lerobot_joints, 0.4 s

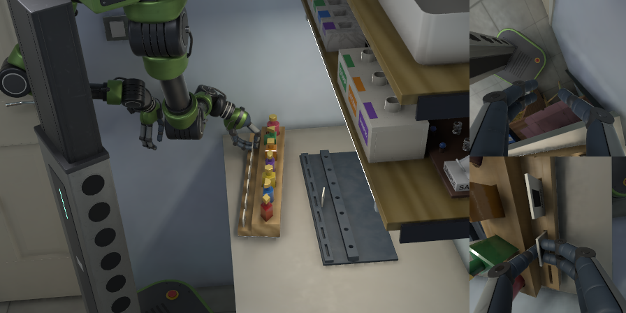R joints -52 18 57 -61 -83 -77, 488 64 847, 28 -22 -94, -73 59 -35, 0, tips 0 -17 146, 12 -1 140, -12 -1 140. L joints -27 -48 127 -38 -61 -110, 212 220 896, 0 -1 -100, 87 50 0, 31, tips 0 25 146, 12 -23 147, -12 -24 147. Torso joints 756. Base. Camera -478 -1453 2108, 41 70 -59, 84 -54 -5
{"right_j1.pos": -51.7, "right_j2.pos": 18.3, "right_j3.pos": 57.2, "right_j4.pos": -61.2, "right_j5.pos": -83.0, "right_j6.pos": -76.8, "right_grip.pos": 0, "right_thumb_x.pos": 0.0, "right_thumb_y.pos": -17.3, "right_thumb_z.pos": 145.8, "right_index_x.pos": 11.5, "right_index_y.pos": -1.3, "right_index_z.pos": 140.4, "right_middle_x.pos": -11.5, "right_middle_y.pos": -1.4, "right_middle_z.pos": 139.8, "left_j1.pos": -27.1, "left_j2.pos": -47.5, "left_j3.pos": 127.5, "left_j4.pos": -37.6, "left_j5.pos": -61.1, "left_j6.pos": -109.9, "left_grip.pos": 25, "left_thumb_x.pos": 0.0, "left_thumb_y.pos": 24.8, "left_thumb_z.pos": 145.6, "left_index_x.pos": 11.5, "left_index_y.pos": -23.4, "left_index_z.pos": 146.8, "left_middle_x.pos": -11.5, "left_middle_y.pos": -23.9, "left_middle_z.pos": 146.7, "t1.pos": 756.3, "forward.pos": 0.0, "left.pos": 0.0, "turn_left.pos": 0.0}

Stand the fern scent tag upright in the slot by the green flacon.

{"right_j1.pos": -51.7, "right_j2.pos": 18.3, "right_j3.pos": 57.0, "right_j4.pos": -61.2, "right_j5.pos": -82.9, "right_j6.pos": -76.8, "right_grip.pos": 13, "right_thumb_x.pos": 0.0, "right_thumb_y.pos": -24.6, "right_thumb_z.pos": 144.7, "right_index_x.pos": 11.5, "right_index_y.pos": 8.6, "right_index_z.pos": 145.5, "right_middle_x.pos": -11.5, "right_middle_y.pos": 8.0, "right_middle_z.pos": 144.9, "left_j1.pos": -27.1, "left_j2.pos": -47.6, "left_j3.pos": 127.5, "left_j4.pos": -37.6, "left_j5.pos": -61.1, "left_j6.pos": -109.9, "left_grip.pos": 25, "left_thumb_x.pos": 0.0, "left_thumb_y.pos": 24.7, "left_thumb_z.pos": 145.7, "left_index_x.pos": 11.5, "left_index_y.pos": -23.0, "left_index_z.pos": 146.9, "left_middle_x.pos": -11.5, "left_middle_y.pos": -24.0, "left_middle_z.pos": 146.6, "t1.pos": 756.2, "forward.pos": 0.1, "left.pos": 0.1, "turn_left.pos": 0.0}
